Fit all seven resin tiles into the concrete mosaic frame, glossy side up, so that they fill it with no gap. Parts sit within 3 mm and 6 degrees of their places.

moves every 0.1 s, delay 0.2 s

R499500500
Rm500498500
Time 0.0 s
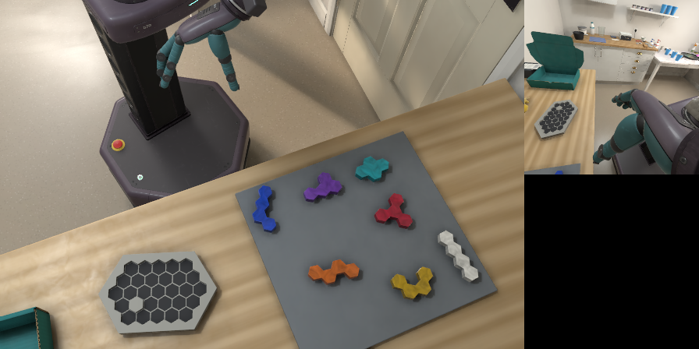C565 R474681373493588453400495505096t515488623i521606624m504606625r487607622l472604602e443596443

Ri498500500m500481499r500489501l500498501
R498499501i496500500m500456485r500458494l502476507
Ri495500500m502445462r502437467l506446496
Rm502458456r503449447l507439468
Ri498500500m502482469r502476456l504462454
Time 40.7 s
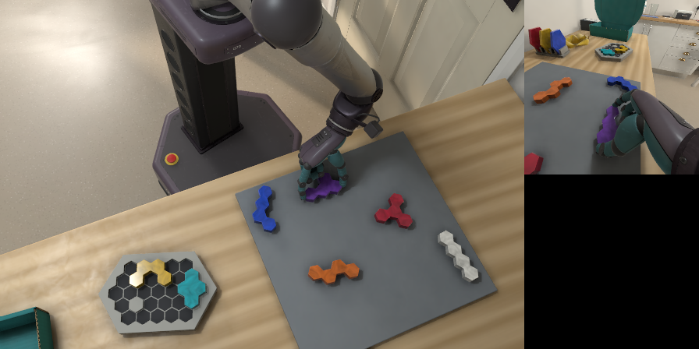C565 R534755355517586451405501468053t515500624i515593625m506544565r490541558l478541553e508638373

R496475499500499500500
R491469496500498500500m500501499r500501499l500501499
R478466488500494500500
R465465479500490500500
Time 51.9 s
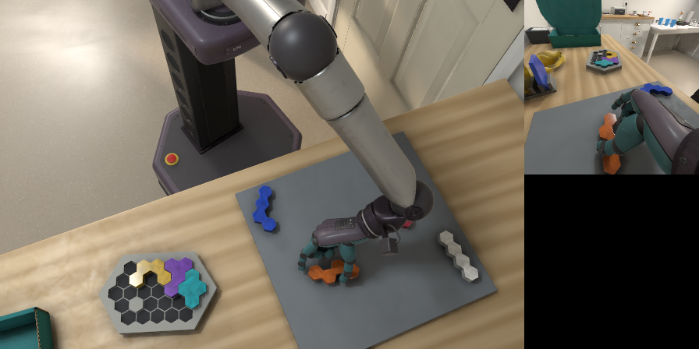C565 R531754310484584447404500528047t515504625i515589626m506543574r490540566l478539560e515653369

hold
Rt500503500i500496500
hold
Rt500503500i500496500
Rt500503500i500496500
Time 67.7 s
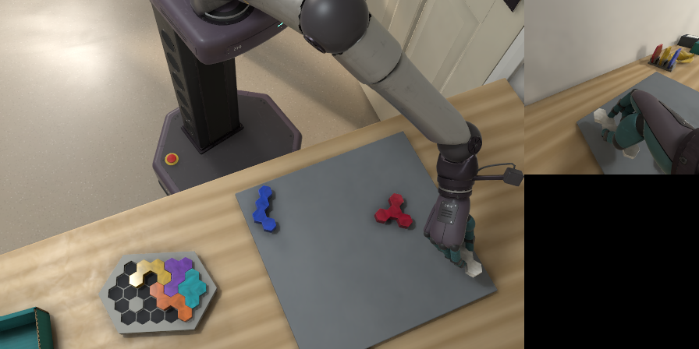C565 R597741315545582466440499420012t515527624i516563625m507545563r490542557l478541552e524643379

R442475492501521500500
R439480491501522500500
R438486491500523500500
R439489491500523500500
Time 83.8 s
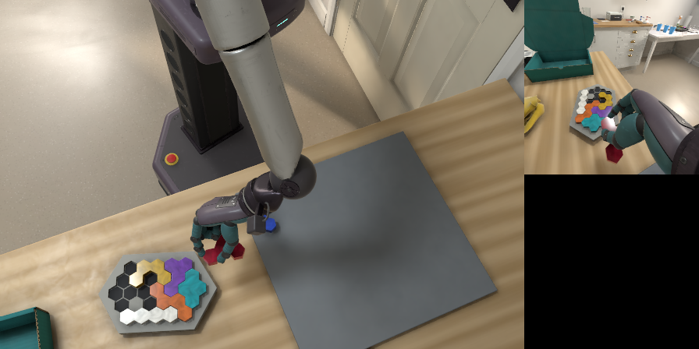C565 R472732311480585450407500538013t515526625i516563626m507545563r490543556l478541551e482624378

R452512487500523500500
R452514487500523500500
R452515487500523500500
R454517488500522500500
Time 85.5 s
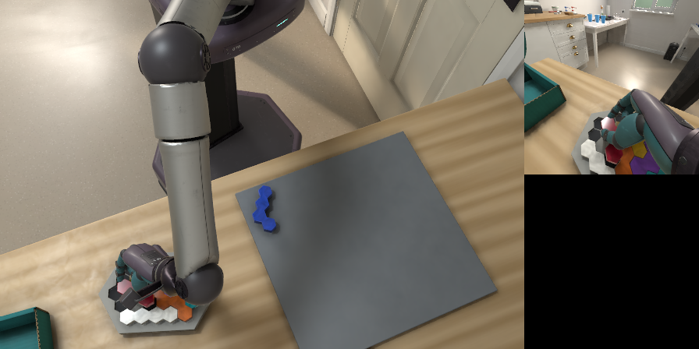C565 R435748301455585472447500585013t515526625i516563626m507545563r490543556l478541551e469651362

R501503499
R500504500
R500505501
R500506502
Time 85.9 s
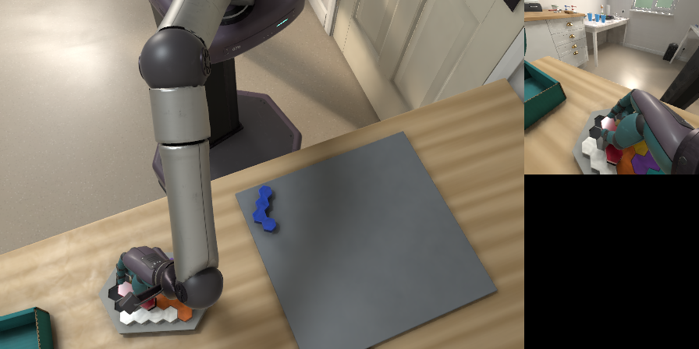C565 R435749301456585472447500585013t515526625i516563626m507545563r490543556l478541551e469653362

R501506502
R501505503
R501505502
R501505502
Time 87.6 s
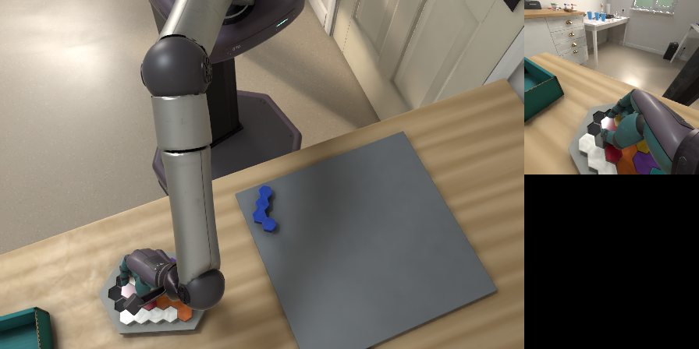C565 R435754301456585472447500585012t516526625i516563626m507545563r490543556l478541551e469656361

Rt501510498i501491498
Rt499500500i500499500
Rt500498500i500502500
Rt500496500i500504500
Rt499493499i500509499m500499503r500499502l500499501
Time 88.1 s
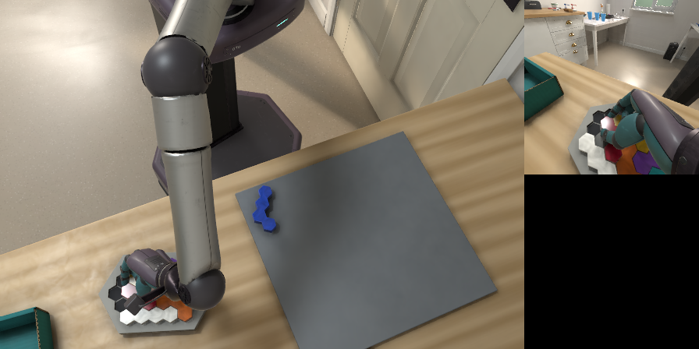C565 R435754301456585472447500585014t517525625i516564626m507545563r490543556l478541551e469656361

Rt498493499m500499506r500500504l501497503
Rt497494500i499504500r500498506l500498505
Rt497497500i499500500m499500506r500499503
R499493502m499500506r500497504l500500502
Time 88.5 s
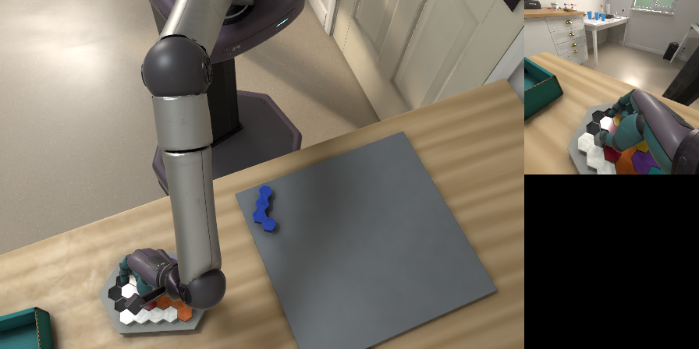C565 R436754301456585472447500585024t517519624i516572625m507544567r490542559l479539553e469656361

R500483502t497499500r500498503l500501503
R502476503500498500500t499487500i500513500r500499503
R505474506500494500500t501477500i500524500r500500502
R509477510500489500500t502478501i500526500m500500501l501500501
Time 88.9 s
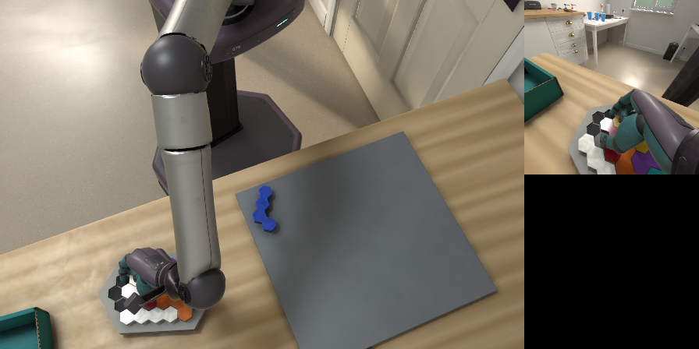C565 R436751301456585472447500585026t514517624i515572626m506543573r490539564l478539557e469652362

R514480514500483500500t501485499r500501501
R518483517500479500500t500493499i500508498
R519485519500477500500l500499501
R519487519500477500500
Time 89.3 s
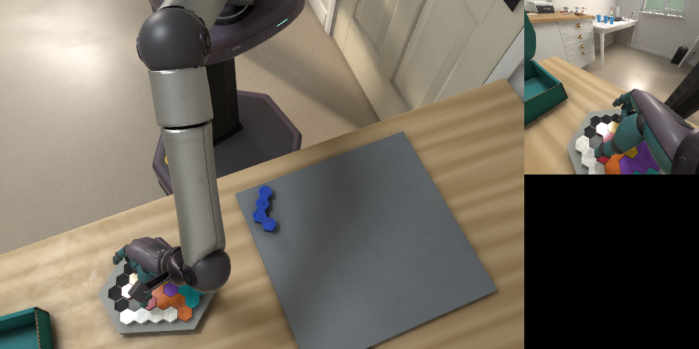C565 R439743304461586466435500576064t515493624i515600626m506543574r490540565l479540559e470640367

R519488519500477500500
R519489518500477500500
R519491518500477500500
R518492518500477500500
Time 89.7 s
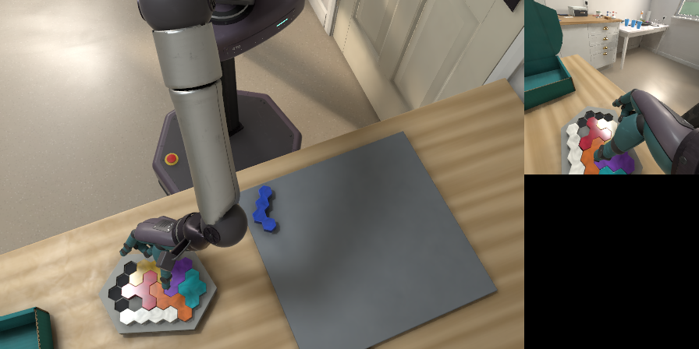C565 R446739310472585456416500554065t515491624i515598626m506543574r490540566l479539560e473627375

R518492518500477500500
R518492518500477500500
R518493518500477500500
R518494518500477500500
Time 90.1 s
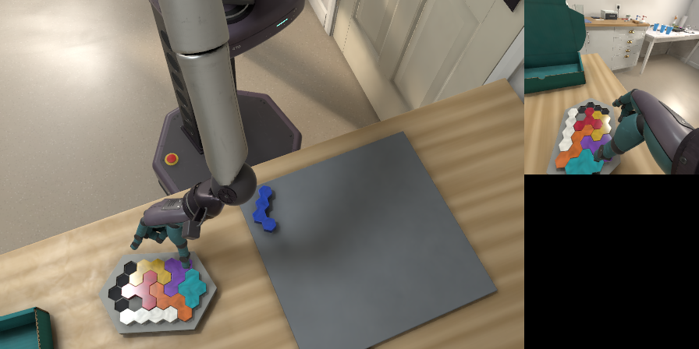C565 R454736316485585450404500528065t515491624i515598626m506543574r490540566l479539560e475619383

R518495518500477500500
R518495518500477500500
R518495517500477500500
R518495517500477499500
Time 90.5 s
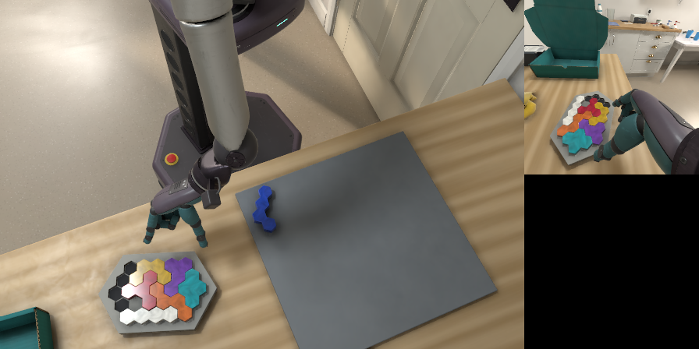C565 R461734322500585448400500500065t515491624i515598626m506543574r490540566l479539560e476613389

R518496516500477499500
R518497517500477500500
R518498517500477500500
R518498516500477500500
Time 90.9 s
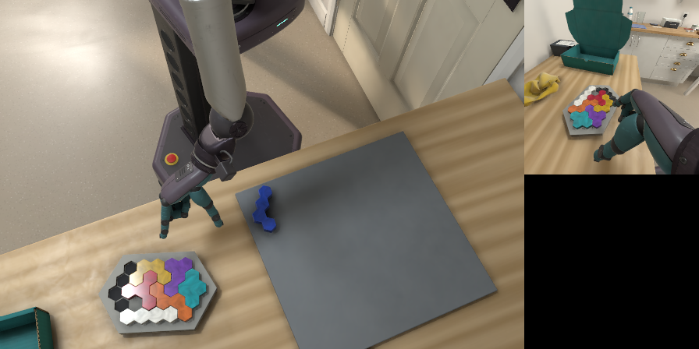C565 R468732327514585450404500472065t515491624i515598626m506543574r490540566l479539560e475609395

R518498516500477500500
R518499516500477500500
R518500516500477499500
R518501516500477499500
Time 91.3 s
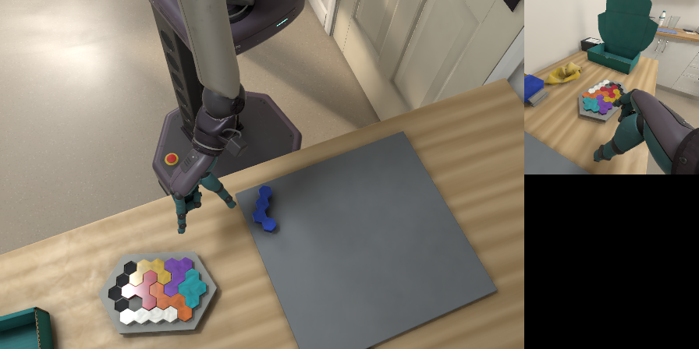C565 R475732333527586456415500447065t515491624i515598626m506543574r490540566l479539560e471606399

R518502515500476499500
R518503515500476500500
R519505515500477500500
R519507515500477500500e472508499
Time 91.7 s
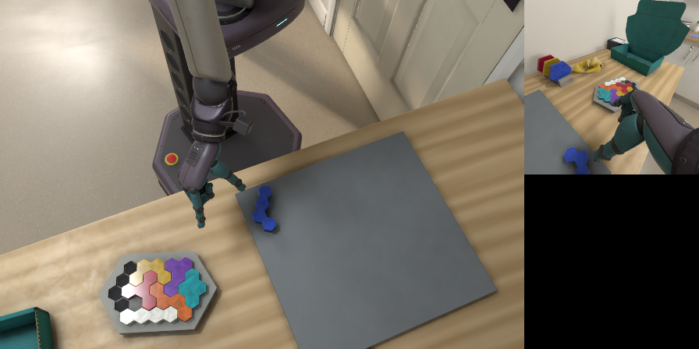C565 R482733339539586466434500425065t515491624i515598626m506543574r490540566l479539560e464606401

R519509515500477499500e470511496
R518512515499477499500
R517517514499479499500
R514521511500482500500
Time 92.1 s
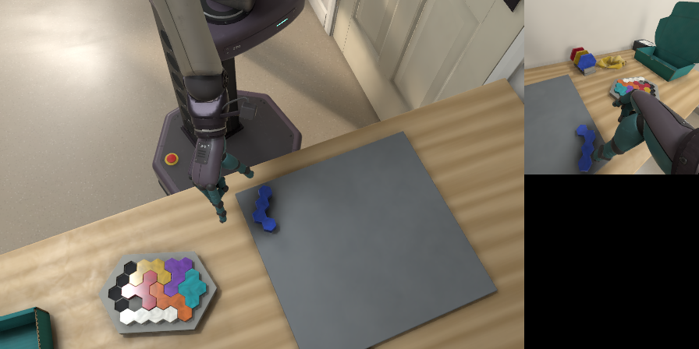C565 R489735344547586478457500410065t515491624i515598626m506543574r490540566l479539560e455610400

R510524507500488500500
R506521505500493500500
hold
hold
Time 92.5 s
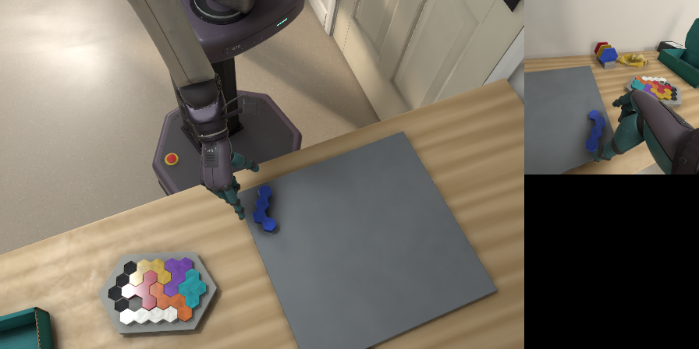C565 R494743348550586488476500403065t515491624i515598626m506543574r490540566l479539560e449618392

hold
hold
R511509498
R521518496
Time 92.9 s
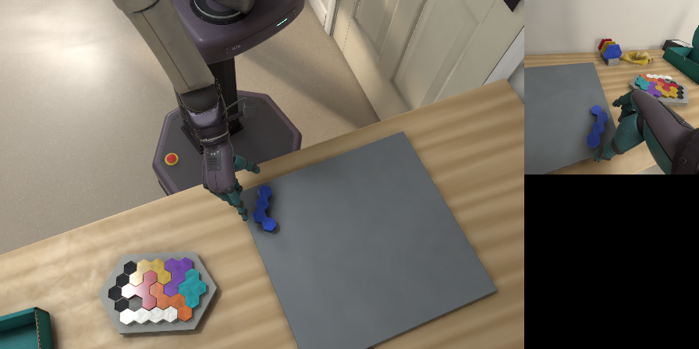C565 R494745348550586489478500403065t515491624i515598626m506543574r490540566l479539560e448619391

R520524497
R511522499
R502517500
R500512501
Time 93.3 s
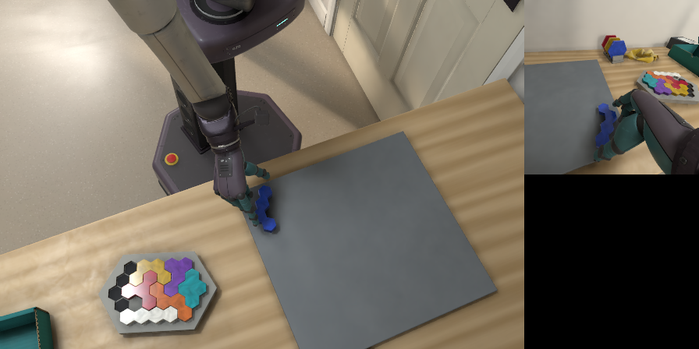C565 R500752347550586489478500403065t515491624i515598626m506543574r490540566l479539560e451626382

hold
R500503501
hold
Rt500507501i500499500
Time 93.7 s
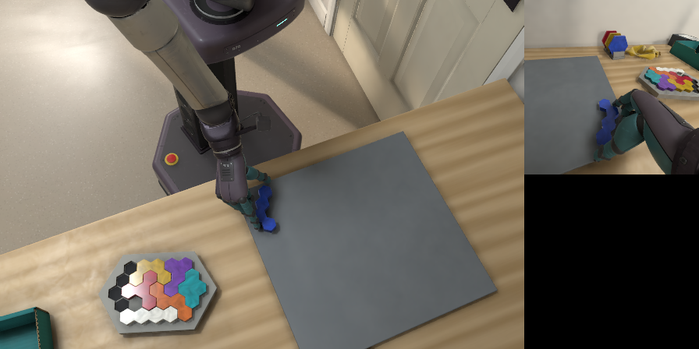C565 R500755347550586489478500403065t515491624i515598626m506543574r490540566l479539560e451629379

hold
Rt500507500i500500499
Rt500499500i500504499
Rt500505501i500501500m500500499l500500499
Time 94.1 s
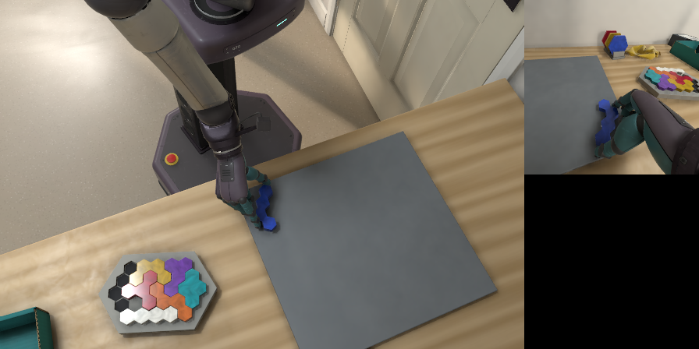C565 R500755347550586489478500403057t515496624i515594627m506543574r490540566l479539560e451630379

Rt501513502i500494501m500500497r500500497l501500498
Rt501519502i501487502l501500497
Ri500486502m500500497r500500497
Rt500514501i500486502m500500497r500500497l501501497
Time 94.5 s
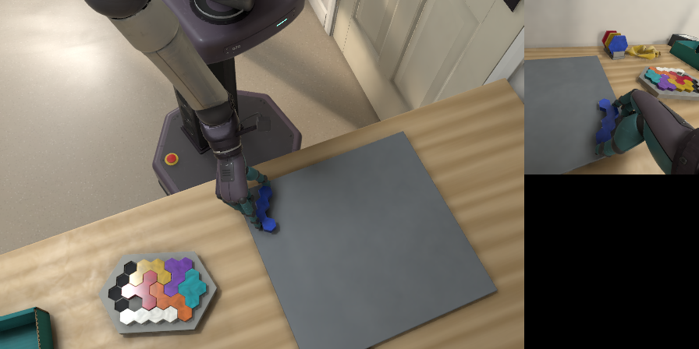C565 R500755347550586489478500403054t515500625i515595627m506543572r490540564l479539558e451630379

Ri500485502m500500497r500500497
Rm500500497r500500497l500500498
Rm500500497r500500497l500500498
R500498501
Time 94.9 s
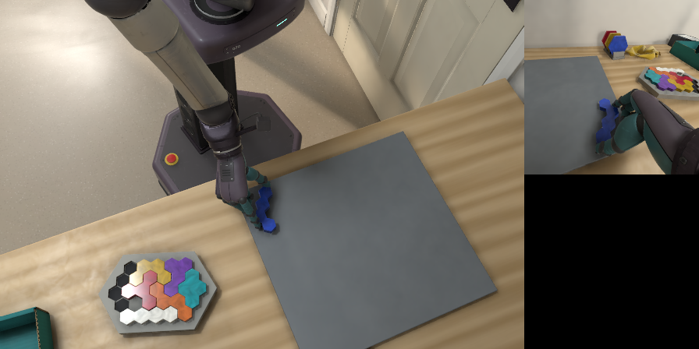C565 R500755347550586489478500403053t515500625i515595627m506544568r490540560l479539554e451629379

R500492501m501500497r500501497l500501498
R499483501
R496474499
R491468497500501500500m500501498r499501499l500501499
R478464489500502499500
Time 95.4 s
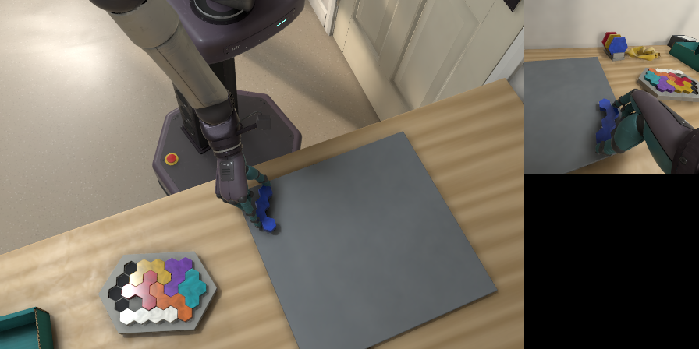C565 R500752347550586489478500403053t515500625i515594627m507544565r491541557l479540552e452625383

R465464481500503499500
R452469474499505500500m500501499r500502499l500501499
R446476470499505500500
R443484469500505500500
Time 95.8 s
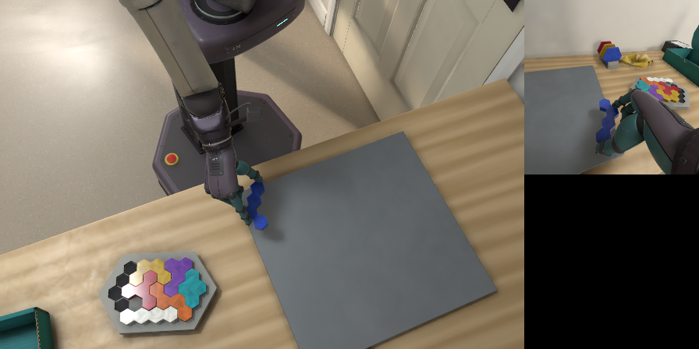C565 R492740342551585487475500403054t515500625i515594627m507545563r490542556l478541551e447614398

R442490468500506500500
R441495468500506500500
R442498467499506500500
R441502467499506500500
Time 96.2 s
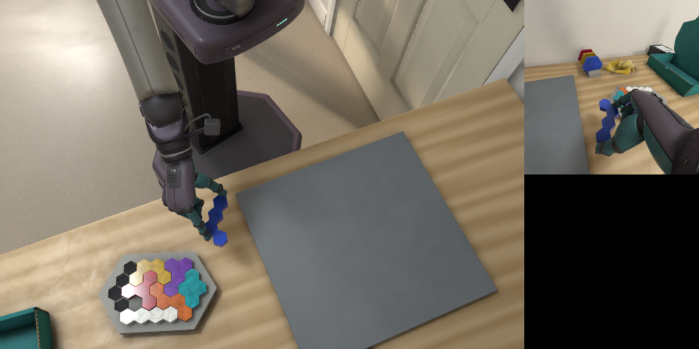C565 R472735331549585484468500405054t515500625i515594627m507545562r490543556l478542551e435616406

R441505468499506500500
R442509468500506500500
R444512469500506500500
R449517471499506500500
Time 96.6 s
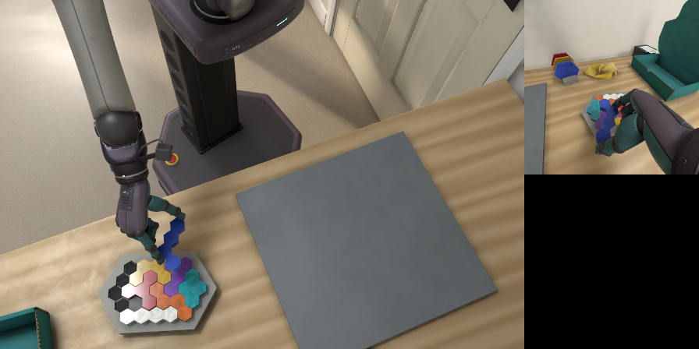C565 R451736319548585480462500407054t515500625i515594627m507545562r490543556l478542551e419627411

R455521475499505500500
R468523483
R480522489500502500500
R491515496
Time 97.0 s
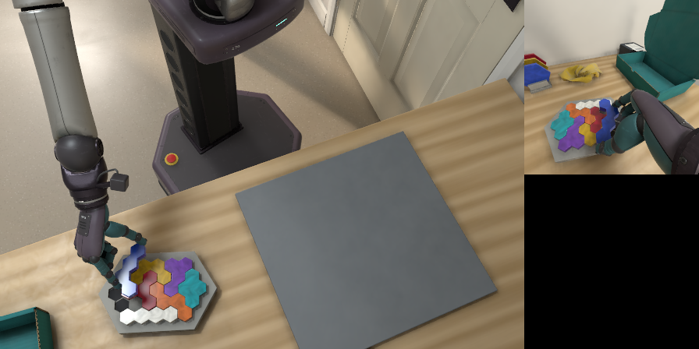C565 R433742309548585477456500410054t515500625i515594627m507545562r490543556l478542551e407643412

hold
hold
Rt499514501i501486502
hold
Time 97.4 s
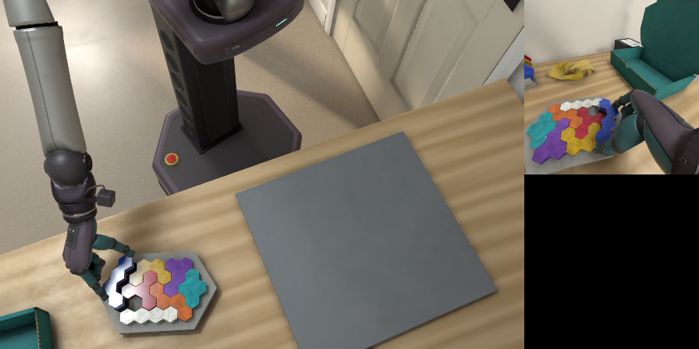C565 R430747307547585476455500411054t515500625i515594627m507545562r490543556l478542551e406647411

hold
hold
R501499500
hold
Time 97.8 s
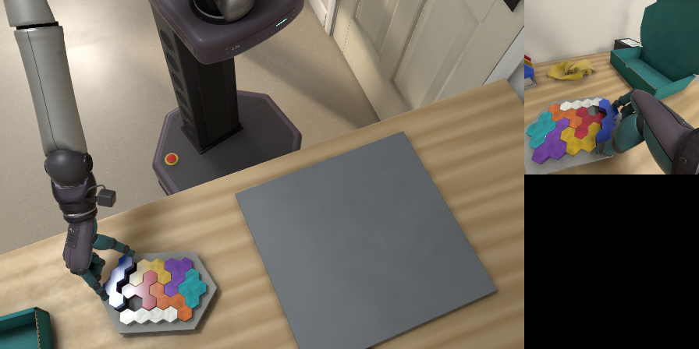C565 R430747307547585476455500411055t514500625i516594627m507545562r490543556l478542551e406647411

hold
Rt502515501
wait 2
R501500500
R501502499499501500500
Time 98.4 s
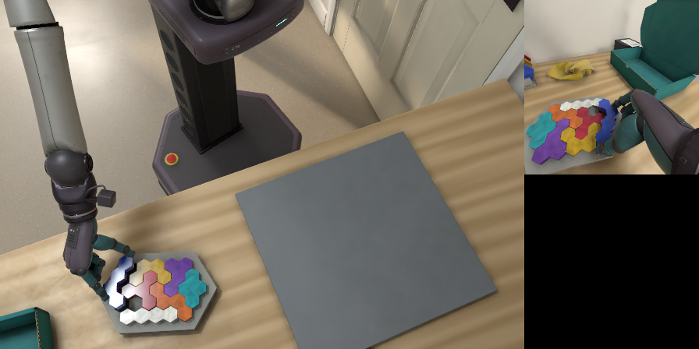C565 R430747307547585476455500411055t515500625i516594627m507545562r490543556l478542551e406647411

R502504499
R502505499
R501506500
R500506501
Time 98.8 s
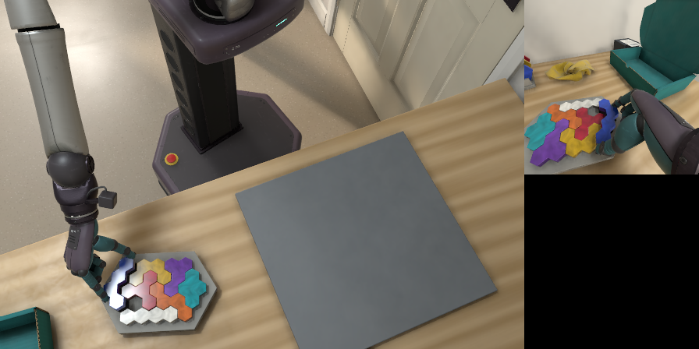C565 R430748306547585475455499411055t515500625i516594627m507545562r490543556l478542551e407647409

R501506501
R502505500500501500500
R502505500
R502505500
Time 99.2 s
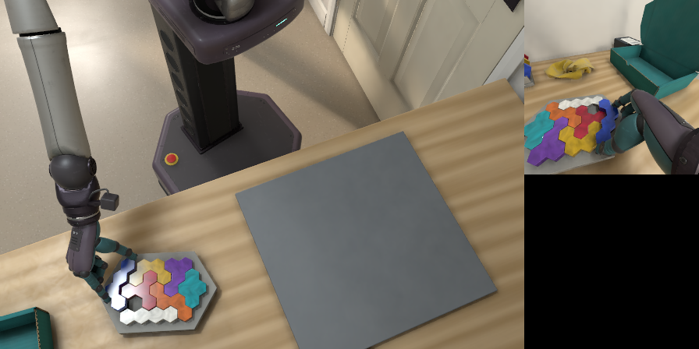C565 R430751306547585475454499411055t515500625i516594627m507545562r490543556l478542551e407648408

R501505500
R501504500
R500503501
hold
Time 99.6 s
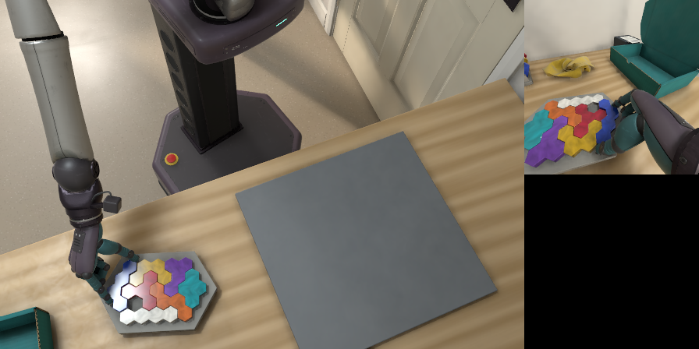C565 R430753306547585475454500411055t515500625i516594627m507545562r490543556l478542551e408648406

hold
hold
Rt502513501i500489501
Rt502510501i500492501
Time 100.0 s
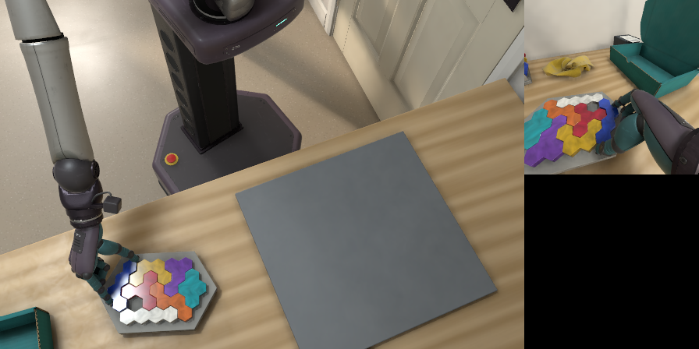C565 R430753306547585475454499411055t515500625i516594627m507545562r490543556l478542551e408649406

R501498500t501507501i499494501
R501490500t501505500i499497500
R500480501t501503500i500498500
R500473502t500501500i500499500
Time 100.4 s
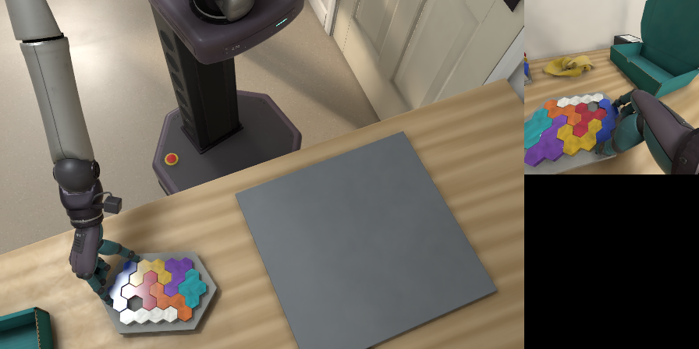C565 R430753306547585475454500411056t515499625i515595627m507545562r490543556l478542551e408648406

R499471503t500501501i501501500
R495468507t500499501i501504499
R490464512t500498500i501506498
R484466519500499499500t500493499i500509498m500499505r500499502l500499501
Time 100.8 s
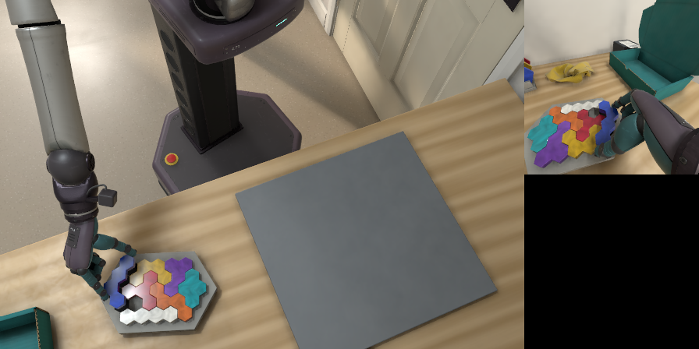C565 R430743307547585475454500411057t515498625i516593627m507545562r490543556l478542551e408643411

R482473523t500493498i500510497m500499506r500498506l501498505e486501542
R483483522t500494498i499509497m500500506r500498504l500498504e494495529
R487490517500500499500t500496499i499507498m499500506r500498506l501498506e503487514
R492495511m499499505r500499505e505488505
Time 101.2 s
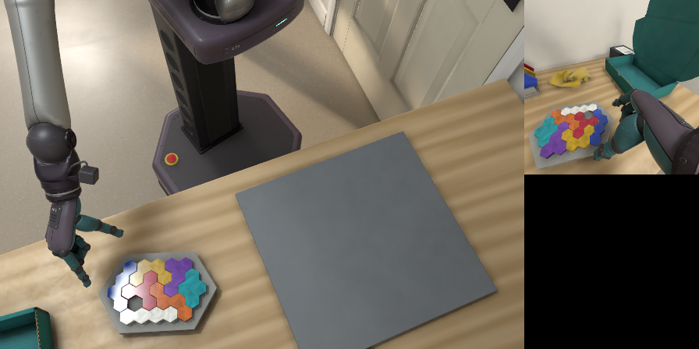C565 R424733314548584475454500411066t515490624i516599626m507544568r490542560l478540554e404641425

Rm500499504r500499505l501500504e503494502
Rr500500502l500500502
Rm500500501r500500501
Rm500500501
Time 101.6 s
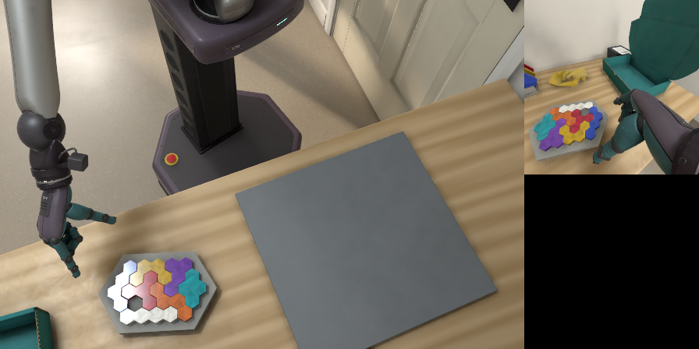C565 R421732316548584475454500411071t515488623i515604624m506544573r490540565l479539559e406638426

hold
hold
hold
hold
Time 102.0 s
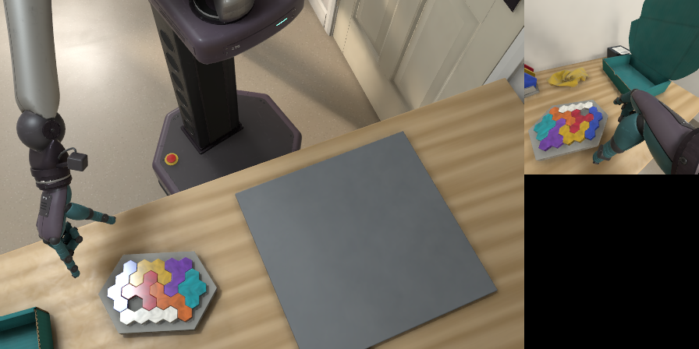C565 R421732316548584475454500411071t515488623i515604624m506544574r490540566l478539559e406638426

hold
hold
hold
hold
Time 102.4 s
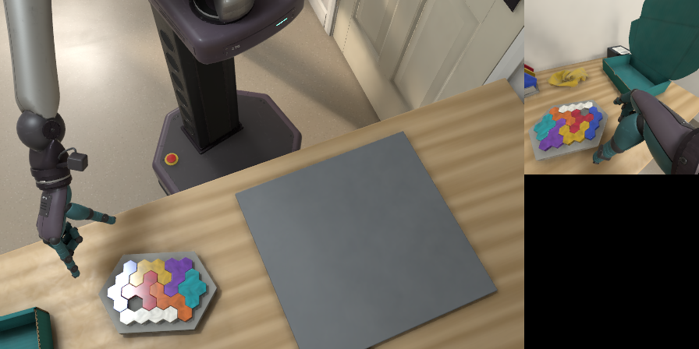C565 R421732316548584475454500411071t515488623i515604624m506544574r490540566l478539559e406638426

done
